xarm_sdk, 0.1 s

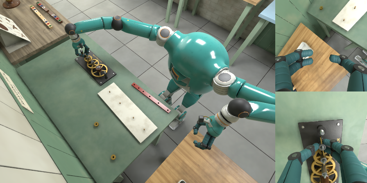R 538 -601 65, -7 -1 -100, -99 -7 7, 9, tips 0 -13 145, 12 12 146, -12 13 146. L 433 339 232, 53 -8 -84, -67 -66 -35, 38, tips 0 28 130, 12 -27 130, -12 -27 130. Base. Camera 744 322 956, -31 -40 -86, -79 62 0
right.set_servo_cartesian([538.1, -601.3, 65.1, 176.0, -0.3, -85.7])
right.set_gripper_position(59)
right.move_thumb(0.0, -13.0, 145.1)
right.move_index(11.5, 12.3, 146.3)
right.move_middle(-11.5, 13.4, 146.1)
left.set_servo_cartesian([432.8, 339.2, 231.7, -157.3, -23.7, -55.0])
left.set_gripper_position(255)
left.move_thumb(0.0, 28.2, 129.5)
left.move_index(11.5, -26.7, 130.5)
left.move_middle(-11.5, -26.7, 130.5)
base.move(0.0, 0.0, 0.0)

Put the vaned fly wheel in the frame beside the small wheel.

right.set_servo_cartesian([538.1, -601.4, 65.1, 176.0, -0.3, -85.2])
right.set_gripper_position(92)
right.move_thumb(0.0, -16.0, 145.1)
right.move_index(11.5, 15.4, 146.3)
right.move_middle(-11.5, 16.4, 146.1)
left.set_servo_cartesian([432.9, 339.2, 231.7, -157.3, -23.7, -55.0])
left.set_gripper_position(257)
left.move_thumb(0.0, 28.0, 129.4)
left.move_index(11.5, -26.2, 130.5)
left.move_middle(-11.5, -26.2, 130.5)
base.move(0.0, -0.2, 0.0)
